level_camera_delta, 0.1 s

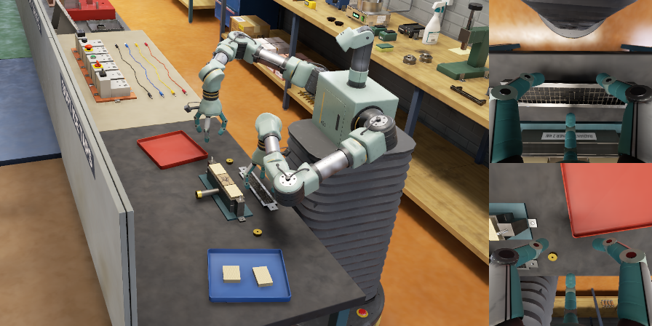R -64 991 1875, 0 100 0, 11 0 99, 77, tips 0 -46 146, 40 24 147, -40 23 147. L 142 1081 1685, -2 100 0, 81 1 -59, 91, tips 0 53 147, 46 -26 147, -47 -27 147. Base. Camera 1109, 4 51 86, 100 -7 0

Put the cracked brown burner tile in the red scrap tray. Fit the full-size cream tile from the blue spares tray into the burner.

R506501478500500500499t500500500i499500500m500500500 L500459473500502500491t500496500i495502500m504502500 B500500500
